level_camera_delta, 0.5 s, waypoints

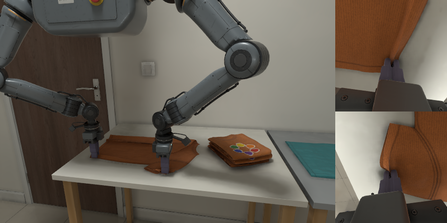R -19 453 781, 0 100 0, 16 0 99, 2. L -344 453 929, 0 100 0, -16 0 -99, 4. Base. Camera 467, -1 26 96, 100 2 0

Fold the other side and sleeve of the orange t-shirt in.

R501502502500500500501 L499502501500500500498 B500500500
